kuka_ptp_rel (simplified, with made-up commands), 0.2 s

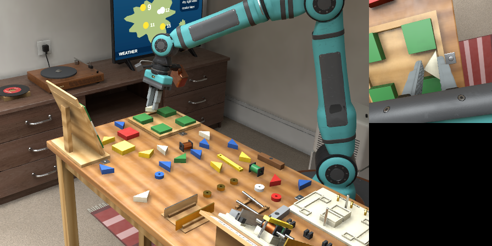R joints 46 8 107 15 56 120, 569 -457 52, 26 4 -97, 13 -99 0, 25. Base. Camera 1343 897 702, -51 -75 -42, -83 55 3

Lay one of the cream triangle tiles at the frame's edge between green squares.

PTP_REL {A1 0.02, A2 0.18, A3 0.30, A4 0.09, A5 -0.46, A6 -0.17}
GRIP(15.2)
